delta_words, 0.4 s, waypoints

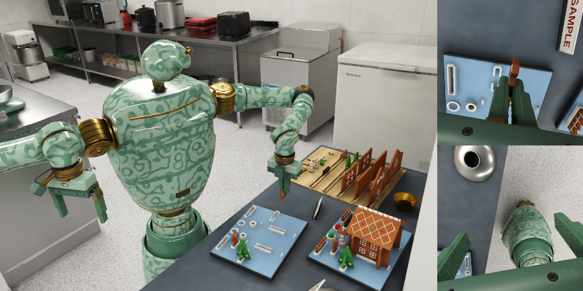R -394 548 724, 0 100 0, -96 0 29, 110. L 168 748 1046, 0 100 1, 79 0 -61, 6. Base. Camera 871, -4 47 88, 100 9 0

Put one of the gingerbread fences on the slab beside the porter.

R right 0 tipaway 0 L left 124 down 1 near 86 ccw 2 close 1 B500500500
